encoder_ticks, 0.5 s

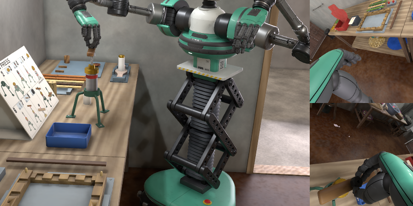R joints 107 30 -85 45 125 -91 -68, 604 -183 1129, 0 0 -100, 4 100 0, 19, tips 14 26 124, 23 61 126, 6 58 125, -10 41 61, -21 40 56. L joints 42 80 6 113 83 -98 22, 418 398 1198, 0 0 -100, -100 0 0, 96, tips 15 12 123, 21 -106 124, 4 -106 125, -13 -107 122, -28 -104 102. Torso joints 271. Base. Camera 1637 1010 1472, -73 -59 -35, -65 76 5
3262,2393,1076,2562,3465,1012,1280,19,14,26,124,23,61,126,6,58,125,-10,41,61,-21,40,56,2522,2956,2115,3338,2988,929,2302,96,15,12,123,21,-106,124,4,-106,125,-13,-107,122,-28,-104,102,271,0,0,2048

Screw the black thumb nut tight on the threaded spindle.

3369,2589,939,2994,3188,1338,2098,3,15,38,121,23,56,124,6,54,123,-10,42,57,-21,41,53,2511,2953,2125,3340,2985,929,2301,96,15,12,123,21,-106,124,4,-106,125,-13,-107,122,-28,-104,102,272,0,0,2048
